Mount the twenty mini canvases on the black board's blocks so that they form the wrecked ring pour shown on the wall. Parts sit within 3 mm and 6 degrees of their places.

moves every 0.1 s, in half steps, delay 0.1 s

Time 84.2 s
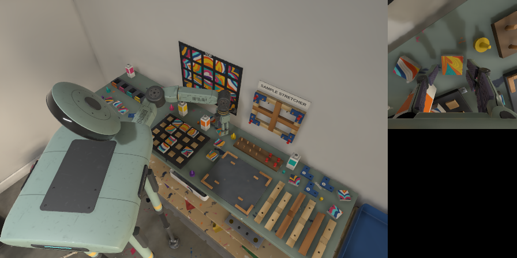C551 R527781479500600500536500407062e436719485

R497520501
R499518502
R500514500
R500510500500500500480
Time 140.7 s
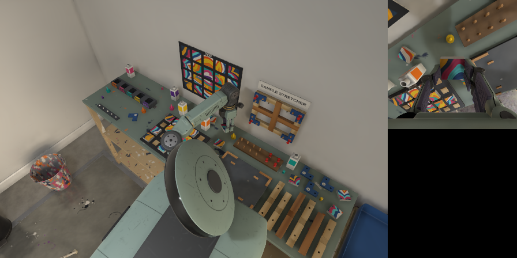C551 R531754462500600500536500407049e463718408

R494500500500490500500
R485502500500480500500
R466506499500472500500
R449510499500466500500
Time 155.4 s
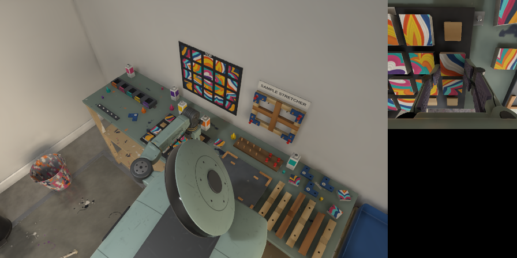C551 R483782453500600500577500436049e430730380

hold
hold
hold
R500502500500500500510
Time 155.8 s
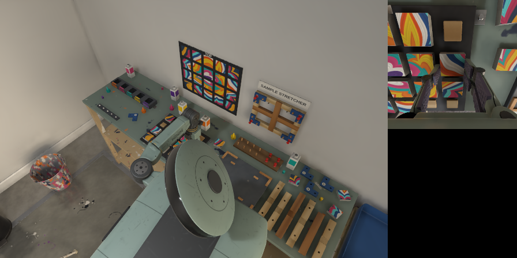C551 R483783453500600500577500436049e429731380

R500502500500500500503
hold
hold
hold
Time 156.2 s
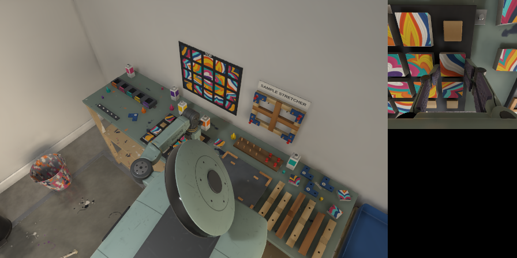C551 R483784453500600500577500436052e429731380

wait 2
R500488500
R502472501
R510450502
R524438503500498500510
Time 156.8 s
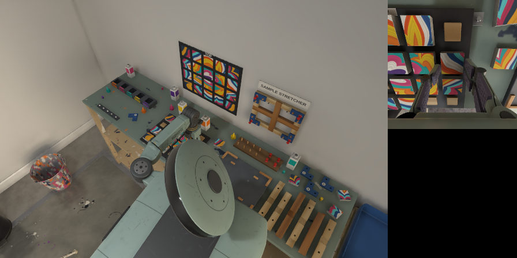C551 R483780453500600500577500436052e430730380

R555452507500494500500
R584476511500492500500e540486551
R602494514500490500500
R607500513500490500500
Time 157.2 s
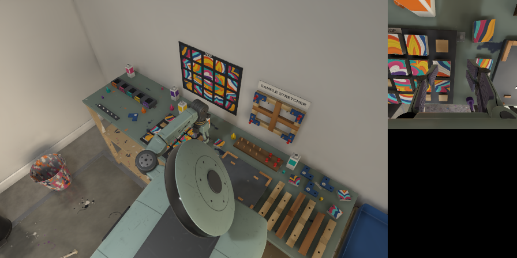C551 R497771455500600500579500439062e435725387

R607500513500490500500
R599502512500492500500
R571516507500494500500
R540530503
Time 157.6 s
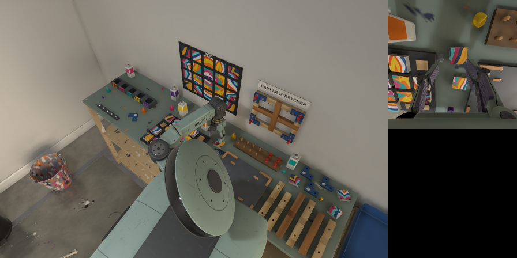C551 R518772457500600500583500444062e448722399

R516540502501498498500
R506542502
R500532500
R500518500
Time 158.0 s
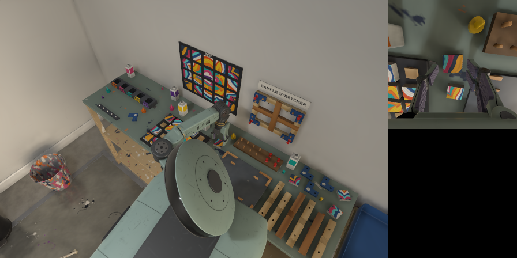C551 R522780457500600500584500446062e450725402

R498506499
hold
R500500500
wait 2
R500508500
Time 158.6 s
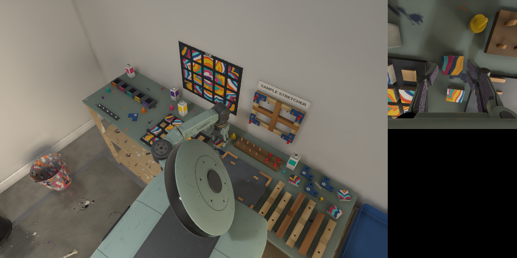C551 R521781457500600500584500446062e450727402

R501514498500502500500
R501520498
R500518500
R498514499
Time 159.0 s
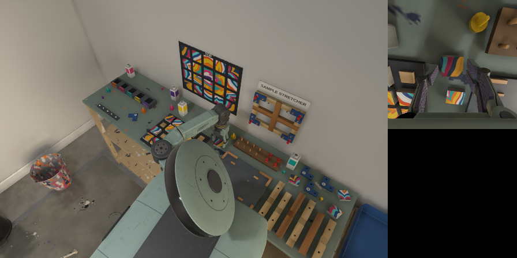C551 R522784457500600500583500445062e450728402

R500508500500500500480
R500506500
hold
hold
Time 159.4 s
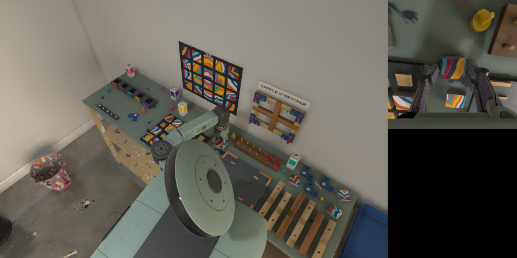C551 R521786457500600500583500445055e450729402

hold
R500488500
R500474500500500500492
R500448500
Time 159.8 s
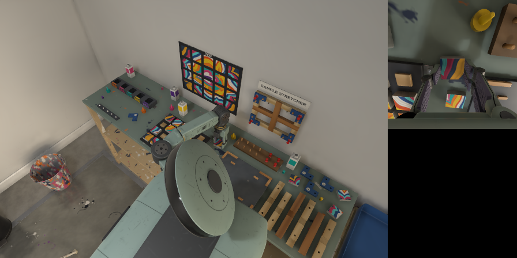C551 R521785457500600500583500445049e450728402

R498430499
R491438496
R479462489
R453482479500502500500
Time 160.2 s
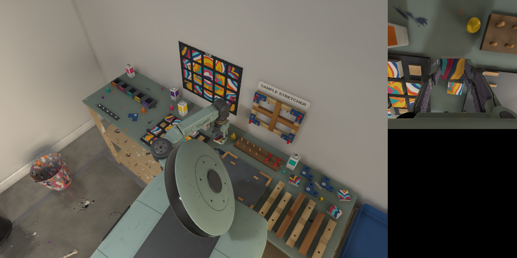C551 R521773457500600500583500445049e450723401

R426494465500504500500
R408500456498506499500
R403502452498506499500
R401500451499506502500
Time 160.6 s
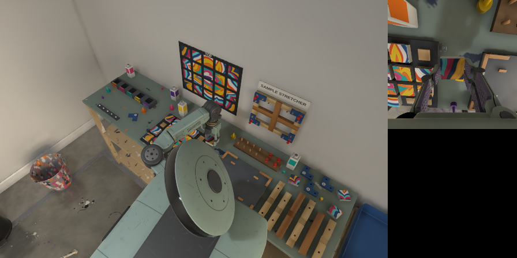C551 R507771450500600501582500443049e439722391

R399500452499506502500
R397500451497506501500e446522415
R400500453498506499500e456504411
R404500454499506502500e465484406
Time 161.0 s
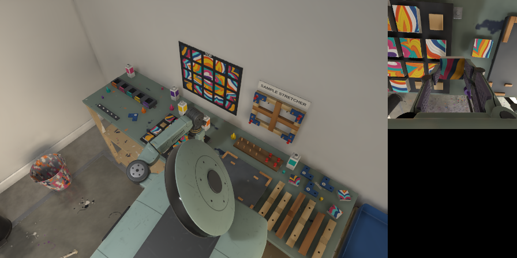C551 R485771440500600501579500439049e426726373

R409500454499504502500e473488413
R430508465498504499500e479506435
R454516479
R478528491499502502500
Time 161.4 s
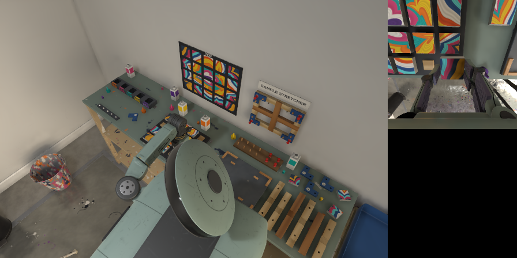C551 R467772431501600500577500436049e420725355

R493534497
R498528499
R500514500
hold
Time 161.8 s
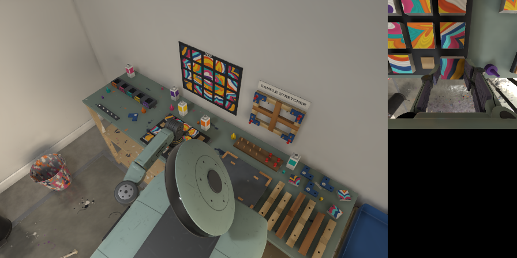C551 R464778430500600500576500435049e419728352

R500502500
hold
hold
R502508501
R501514503
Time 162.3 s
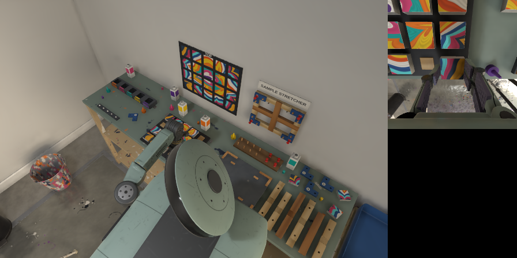C551 R464778430500600500576500435049e418728352

R501518503
R502518501
R500516500
R500512500
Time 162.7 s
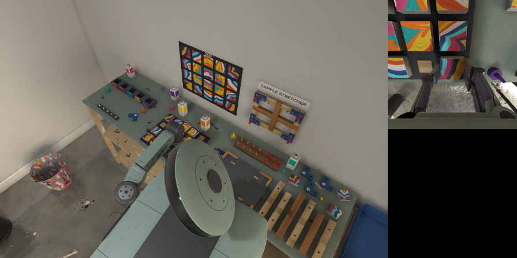C551 R464782430500600500576500435049e418730353

R500508500
hold
R500502500500498500500
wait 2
R500502500500500500510
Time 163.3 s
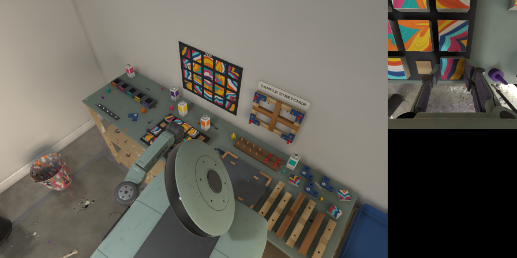C551 R464783430500600500577500436049e418731353

R500502500500500500503
hold
hold
hold
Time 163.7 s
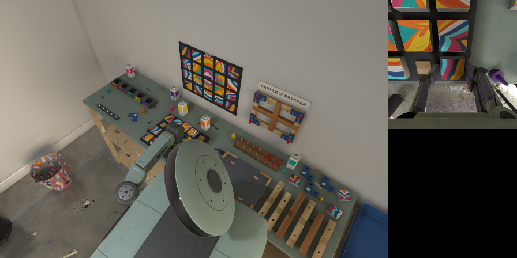C551 R464784430500600500577500436059e418731353

hold
hold
hold
hold
R500490500
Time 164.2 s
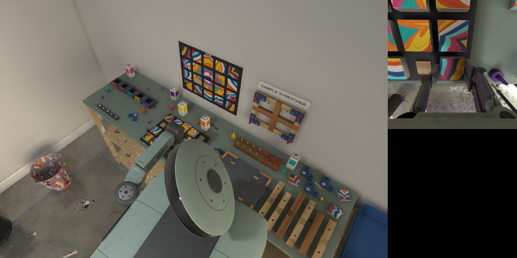C551 R464783430500600500577500436052e418731353

R502476501
R508454501
R519442501
R545450505
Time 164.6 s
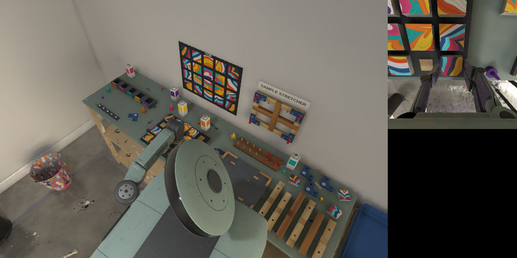C551 R466775430500600500577500436052e419726354

R572472510500502500506
R594490514
R601498513500502500500
R605500513
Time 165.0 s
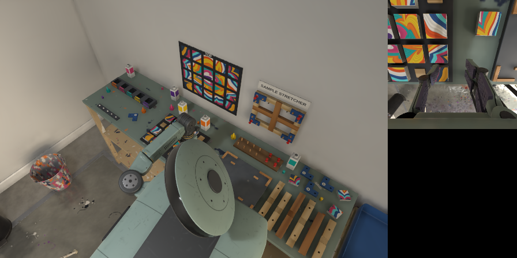C551 R481771432500600500576500435058e423722362

R604500514
R598502514500502500500
R590504513
R566518507
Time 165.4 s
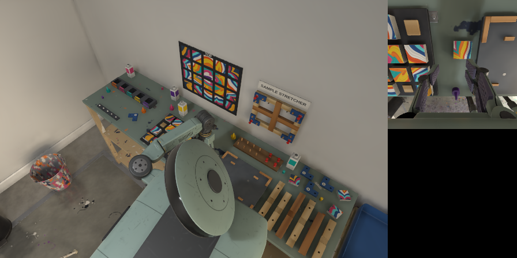C551 R502771435499600500575501434058e431718377

R537532504
R516540502
R504538502
R500528500
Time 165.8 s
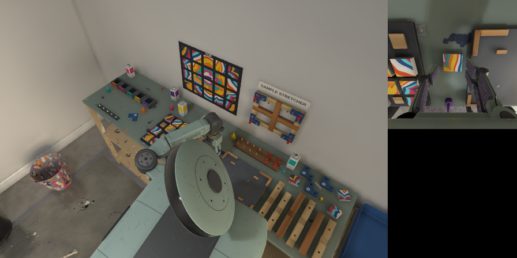C551 R510778436499600500575501434058e436719385

R500514500
hold
hold
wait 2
R498508499
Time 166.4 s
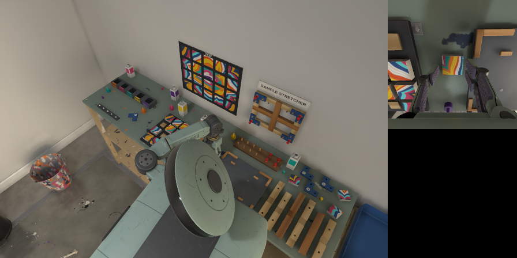C551 R510781436500600500575500434058e435721385

R499518497500502500500
R501522498
R500520500
R500514500
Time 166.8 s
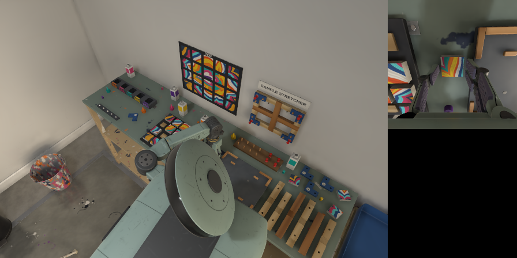C551 R510784436499600500575500434058e435723385

R500510500501500498484
R500506500
R500504500500500500500
hold
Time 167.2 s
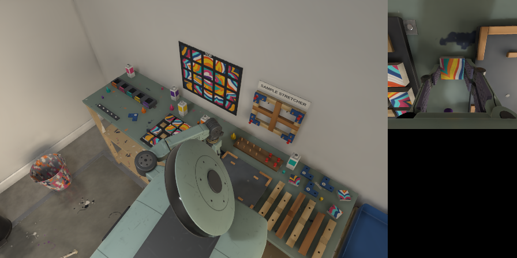C551 R510786436500600500575500434050e434724385

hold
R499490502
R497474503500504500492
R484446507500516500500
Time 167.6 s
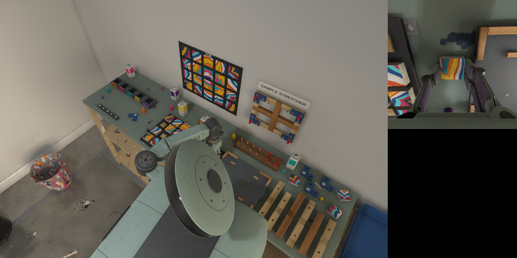C551 R510785436500600500575500433049e435724385

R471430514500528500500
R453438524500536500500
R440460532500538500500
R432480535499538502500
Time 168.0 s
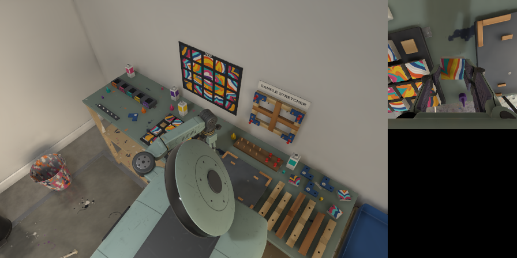C551 R502773440500600500559500419049e433721382

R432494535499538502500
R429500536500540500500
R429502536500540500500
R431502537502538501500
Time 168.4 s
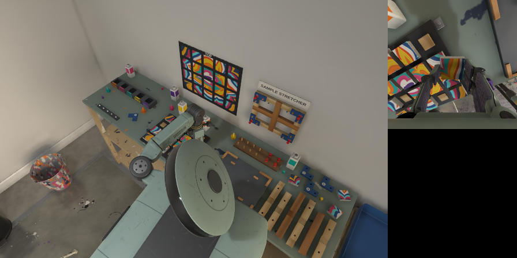C551 R487771447501600499534499406050e430724379

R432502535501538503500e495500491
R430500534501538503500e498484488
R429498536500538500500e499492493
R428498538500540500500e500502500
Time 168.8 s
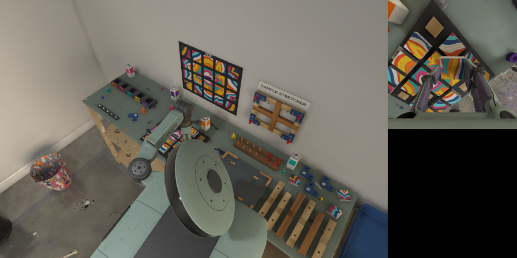C551 R473771455500600500506500400049e429725377

R431502537502540501500e500508504
R432502535502538501500e501510507
R429500536502538501500e504512512
R432500535502538501500
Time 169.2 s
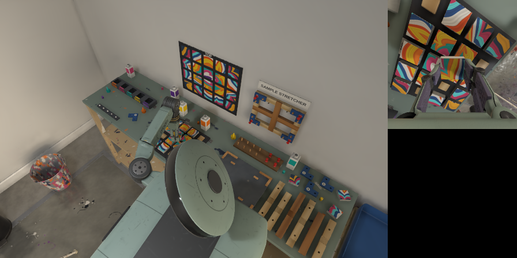C551 R458771463501600500478500402049e429726378

R432500535501540503500
R434500534499540502500
R439500533500538500500
R453508526502536501500
